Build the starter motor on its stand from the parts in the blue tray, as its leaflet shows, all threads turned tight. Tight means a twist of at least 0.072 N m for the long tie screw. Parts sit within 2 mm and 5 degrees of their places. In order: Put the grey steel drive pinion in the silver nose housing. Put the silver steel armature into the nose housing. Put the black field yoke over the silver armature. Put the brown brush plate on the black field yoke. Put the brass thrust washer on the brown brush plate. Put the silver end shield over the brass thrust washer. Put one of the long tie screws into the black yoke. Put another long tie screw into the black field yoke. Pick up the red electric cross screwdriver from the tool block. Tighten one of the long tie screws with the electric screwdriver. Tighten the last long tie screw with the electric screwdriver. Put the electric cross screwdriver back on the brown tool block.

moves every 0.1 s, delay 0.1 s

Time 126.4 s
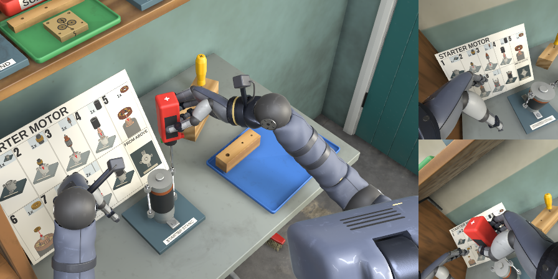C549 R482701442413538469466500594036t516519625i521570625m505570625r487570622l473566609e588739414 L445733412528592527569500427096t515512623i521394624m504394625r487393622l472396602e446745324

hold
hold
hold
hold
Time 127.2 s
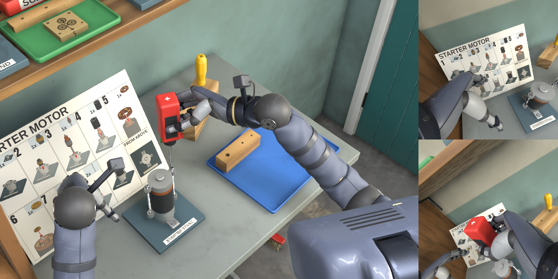C549 R482701442413538469466500594036t516519625i521570626m505570625r487570622l472566609e588739414 L445733412528592527569500427096t515512623i521394624m504394625r487393622l472396602e446745324

hold
hold
hold
hold
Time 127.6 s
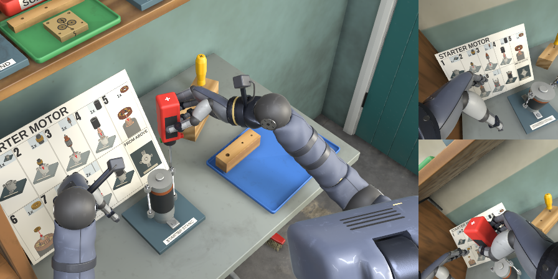C549 R482701442413538469466500594036t516519625i521570626m505570625r487570622l472566609e588739414 L445733412528592527569500427096t515512623i521394624m504394625r487393622l472396602e446745324

hold
hold
Rt497532490m500488495r501494498
hold
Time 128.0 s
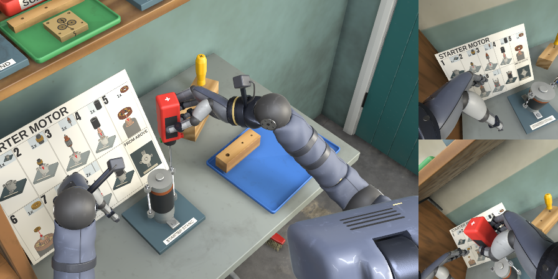C549 R482701442413538469466500594036t515519625i521570626m505570625r487570622l472566609e588739414 L445733412528592527569500427096t515512623i521394624m504394625r487393622l472396602e446745324

hold
hold
hold
hold
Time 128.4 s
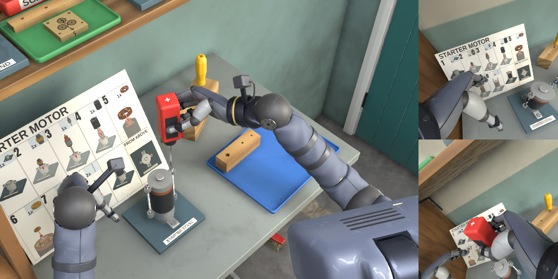C549 R482701442413538469466500594036t515519625i521570626m504570625r488570622l472566609e588739414 L445733412528592527569500427096t515512623i521394624m504394625r487393622l472396602e446745324

hold
hold
hold
hold
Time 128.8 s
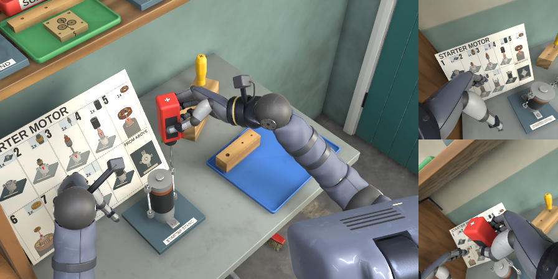C549 R482701442413538469466500594036t515519625i521570626m504570625r488570622l472566609e588739414 L445733412528592527569500427096t515512623i521394624m504394625r487393622l472396602e446745324

hold
hold
hold
hold
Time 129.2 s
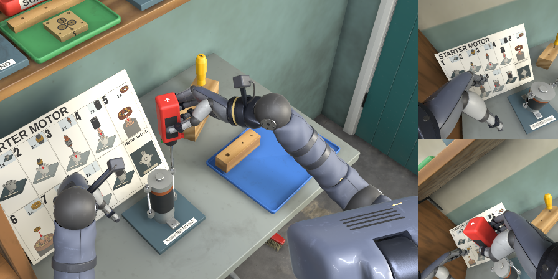C549 R482701442413538469466500594036t515519625i521570626m504570625r488570621l472566609e588739414 L445733412528592527569500427096t515512623i521394624m504394625r487393622l472396602e446745324

Rt499533490m500489496r500496499
hold
hold
hold
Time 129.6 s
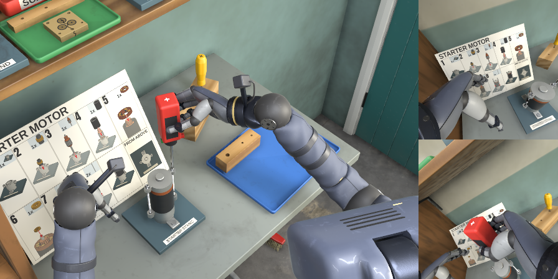C549 R482701442413538469466500594036t515519625i521570626m504570625r487570622l472565609e588739414 L445733412528592527569500427096t515512623i521394624m504394625r487393622l472396602e446745324

hold
hold
hold
hold
